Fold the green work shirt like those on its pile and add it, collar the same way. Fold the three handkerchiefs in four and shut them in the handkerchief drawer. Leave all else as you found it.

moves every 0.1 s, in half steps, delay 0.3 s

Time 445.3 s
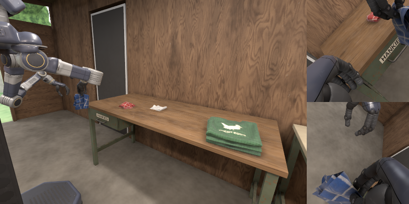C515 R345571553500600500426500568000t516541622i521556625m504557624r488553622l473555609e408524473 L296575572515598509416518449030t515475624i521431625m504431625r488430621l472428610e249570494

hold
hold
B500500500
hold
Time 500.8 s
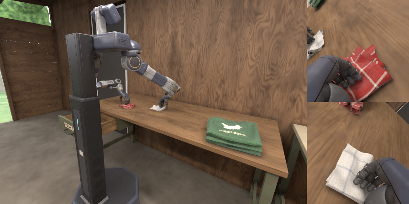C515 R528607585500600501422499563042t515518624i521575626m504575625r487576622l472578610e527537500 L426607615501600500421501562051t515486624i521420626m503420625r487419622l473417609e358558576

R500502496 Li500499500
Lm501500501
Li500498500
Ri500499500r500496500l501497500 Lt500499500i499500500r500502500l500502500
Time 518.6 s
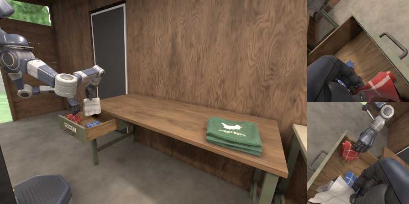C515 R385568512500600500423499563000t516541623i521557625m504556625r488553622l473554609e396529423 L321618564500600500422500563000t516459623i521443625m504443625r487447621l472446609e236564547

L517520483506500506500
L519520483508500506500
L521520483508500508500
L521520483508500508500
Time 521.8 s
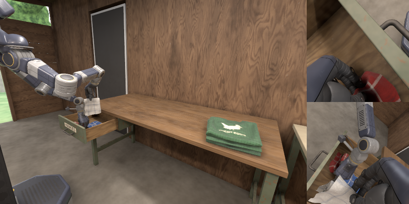C515 R385568512500600501423499563000t516541623i521557625m504556625r488553622l473554609e396529423 L343642546467591526429458557001t516459623i521443625m504443625r487447621l472446609e271559550

L486460507490500490500
L486458509492500490500
L484456509490500490500
L482452511490500490500
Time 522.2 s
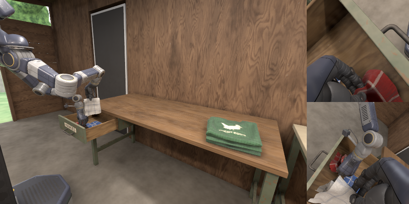C515 R385568512500600500423499563000t516541623i521557625m504556625r488553622l473554609e396529423 L341635548475594521426467559000t516459623i521443625m504443625r487448621l472446609e262560553

L479448515490500490500
L477446515490500488500
L475444517490500488500e462498505
L471442521490500490500
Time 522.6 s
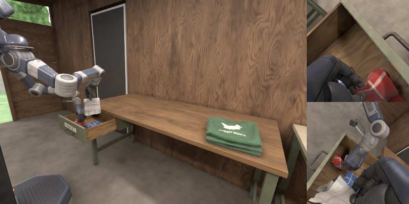C515 R385568512500600501423499563000t516541623i521557625m504556625r488553622l473554609e396529423 L338624550483597514424478561000t516459623i521443625m504443625r487447621l472446609e253561553

L467442525492500492500
L465442527492500492500
L461444529492500492500
L459448530494500492500
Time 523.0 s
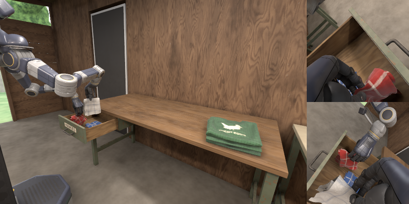C515 R385568512500600500423499563000t516541623i521557625m504556625r488553622l473554609e396529423 L332610555492599507422490562000t516459623i521443625m504443625r487447621l472446609e244561553

L457452532494500494500
L453456534494500496500
L451460536496500496500
L449466538e472486509
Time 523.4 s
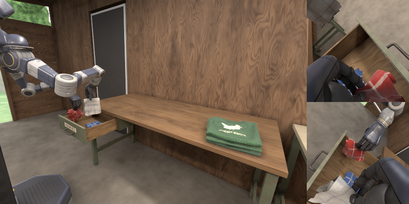C515 R385568512500600500423499563000t516541623i521557625m504556625r488553622l473554609e396529423 L324600561498600502422497562000t516459623i521443625m504443625r487447621l472446609e237561552

L448474540498500498500e472484511
L446480540
L446486540
L449494538
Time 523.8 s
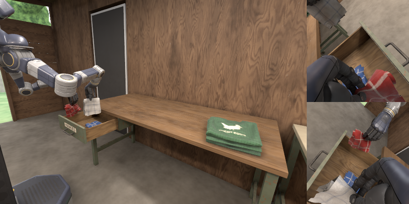C515 R385568512500600500423499563000t516541623i521557625m504556625r488553622l473554609e396529423 L312592571501600500422501562000t516459623i521443625m504443625r487447621l472446609e230559553

L453502536
L457512532500500502500
L461520529
L467528523
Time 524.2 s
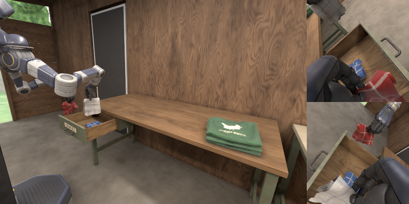C515 R385568512500600500423499563000t516541623i521557625m504556625r488553622l473554609e396529423 L301592580501600500422501562000t516459623i521443625m504443625r487447621l472446609e225557553

L473534519
L481540513
L486546509e498502496
L488550508
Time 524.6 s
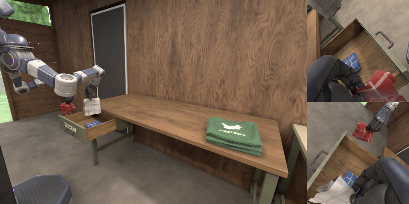C515 R385568512500600500423499563000t516541623i521557625m504556625r488553622l473554609e396529423 L295599585500600500422500562000t516459623i521443625m504443625r487447621l472446609e223557551

L488548506
L492530502
hold
hold
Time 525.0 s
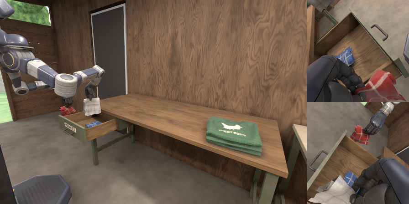C515 R385568512500600500423499563000t516541623i521557625m504556625r488553622l473554609e396529423 L293608586500600500422500562000t516459623i521443625m504443625r487447621l472446609e224559550

L500498498
hold
hold
L500498500
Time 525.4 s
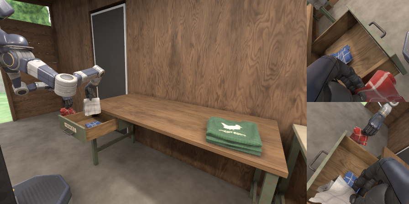C515 R385568512500600500423499563000t516541623i521557625m504556625r488553622l473554609e396529423 L292610587500600500422500562000t516459623i521443625m504443625r487447621l472446609e224559549

hold
L500498498
hold
hold
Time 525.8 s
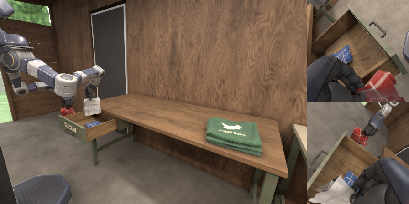C515 R385568512500600500423499563000t516541623i521557625m504556625r488553622l473554609e396529423 L293609587500600500422500562000t516459623i521443625m504443625r487447621l472446609e224559550

hold
hold
L506506492
L515514487
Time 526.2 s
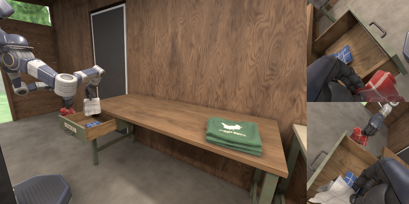C515 R385568512500600500423499563000t516541623i521557625m504556625r488553622l473554609e396529423 L293609587500600500422500562000t516459623i521443625m504443625r487447621l472446609e224559550

L519518485
L519516485
L517514483
L517512483
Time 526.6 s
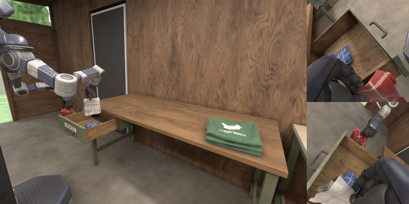C515 R385568512500600500423499563000t516541623i521557625m504556625r488553622l473554609e396529423 L295612585500600500422500562000t516459623i521443625m504443625r487447621l472446609e225560549

L519510483
L519508483
L519508483
L519506483
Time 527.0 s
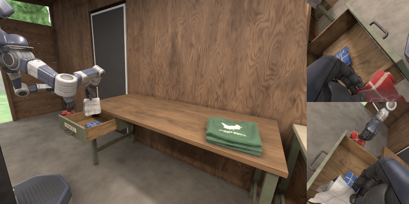C515 R385568512500600500423499563000t516541623i521557625m504556625r488553622l473554609e396529423 L300615581500600500422500562000t516459623i521443625m504443625r487447621l472446609e227561547

L521506483
L521506483
L521506481e506500502
L521506481
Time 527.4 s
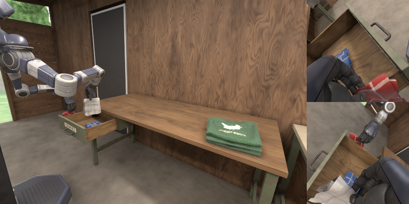C515 R385568512500600500423499563000t516541623i521557625m504556625r488553622l473554609e396529423 L304617577500600500422500562000t516459623i521443625m504443625r487447621l472446609e229563546

L521508481502500500500
L521510481502500502500
L521510481504500504500
L521512481504500504500
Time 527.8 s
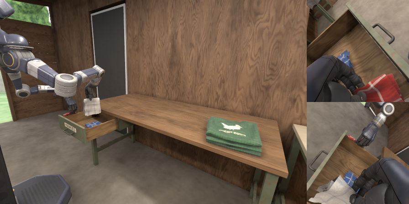C515 R385568512500600500423499563000t516541623i521557625m504556625r488553622l473554609e396529423 L310619573499600501422499562001t516459623i521443625m504443625r487447621l472446609e231563546

L521514483504500504500
L519516483504500504500
L519516481506500506500
L521516481506500506500
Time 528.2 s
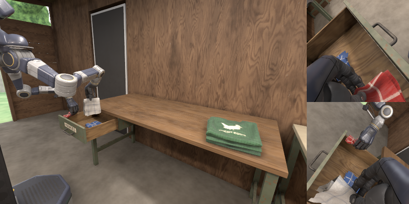C515 R385568512500600500423499563000t516541623i521557625m504556625r488553622l473554609e396529423 L314621570496600503422495562001t516459623i521443625m504443625r487448621l472446609e234564546

L521516483508500508500
L519518483508500508500
L519520483508500508500
L519520483508500508500
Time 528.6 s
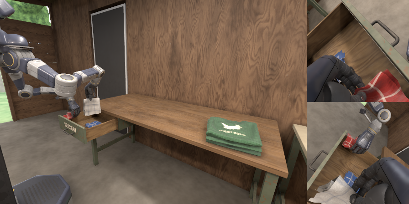C515 R385568512500600500423499563000t516541623i521557625m504556625r488553622l473554609e396529423 L318625566490599508423488562001t516459623i521443625m504443625r487448621l472446609e237564547

L519520483508500508500
L519520483508500508500
L519520483508500508500
L519520485508500508500
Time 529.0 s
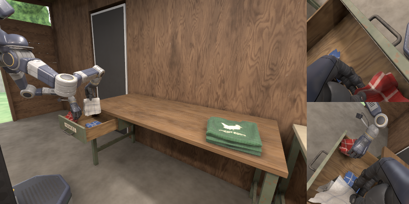C515 R385568512500600500423499563000t516541623i521557625m504556625r488553622l473554609e396529423 L323630563484598513424479561000t516459623i521443625m504443625r487448621l472446609e242564548

L517520485506500508500
L519518485506500506500e530490513
L519518485508500506500
L517516483506500506500
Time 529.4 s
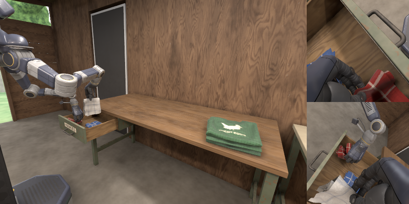C515 R385568512500600500423499563000t516541623i521557625m504556625r488553622l473554609e396529423 L327635559476595519426470560000t516459623i521443625m504443625r487448621l472446609e248563550

L517514483504500506500
L517514485506500506500
L517514485506500504500
L517512485504500504500
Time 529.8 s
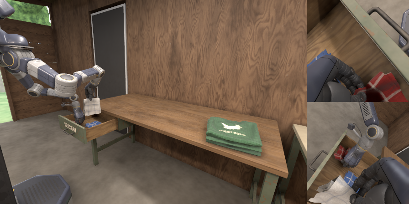C515 R385568512500600500423499563000t516541623i521557625m504556625r488553622l473554609e396529423 L331639556471593523428463558000t516459623i521443625m504443625r487448621l472446609e255562551

L515510485504500504500
L515510487
L508506492502500502500
hold
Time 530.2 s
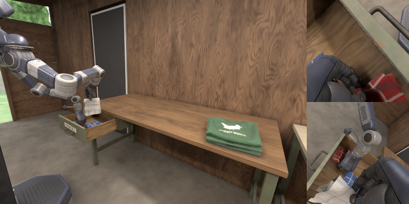C515 R385568512500600500423499563000t516541623i521557625m504556625r488553622l473554609e396529423 L335642553468591526429459557000t516459623i521443625m504443625r487448621l472446609e261561551

hold
hold
hold
hold
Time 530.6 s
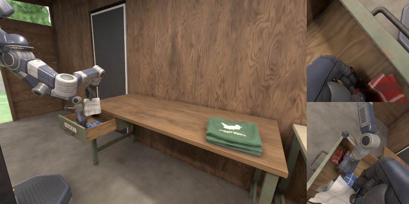C515 R385568512500600500423499563000t516541623i521557625m504556625r488553622l473554609e396529423 L336642552467591527429458557001t516459623i521443625m504443625r487448621l472446609e264560551

L496500500
hold
L496500500
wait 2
L498502500
L498504500
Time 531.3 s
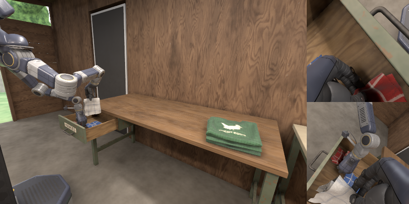C515 R385568512500600500423499563000t516541623i521557625m504556625r488553622l473554609e396529423 L336643552467591527429458557001t516459623i521443625m504443625r487448621l472446609e263560551

L500502498t500496499i499504499m500501500r500499500l500498500
L502498496t499503500i500499500m500498500r500494500l500494500
L502496496t499509501i500495500m500495500r500491500l500493500
L502496496i500495500m500496500l500493500
L502496496t500510501i500493501m500494501r500492500l500492500
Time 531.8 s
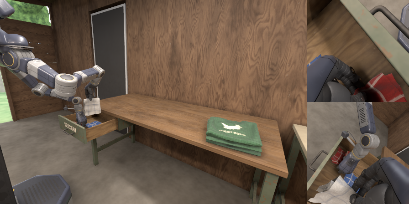C515 R385568512500600500423499563000t516541623i521557625m504556625r488553622l473554609e396529423 L336643552467591527429458557002t516460623i521443625m504443625r487446621l473443609e264560551

L502496496t500505500i500496500r500496500l500495500
L502496496t500506500i500495500m500494500r500494500l500494500
L502496496t500503500i500497500m500497500r500497500l500497500
L502496496t500505500i500495500m500495500r500495500l500495500
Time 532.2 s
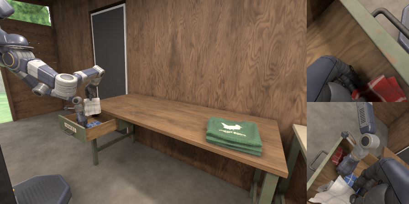C515 R385568512500600500423499563000t516541623i521557625m504556625r488553622l473554609e396529423 L337643551467591527429458557018t515470624i521437625m504437625r487436621l473435609e265560551

L502496496
L502498496t500505500i500495500m500495500r500495500l500495500
L502498496
L502496496t500505500i500495500m500495500r500495500l500495500
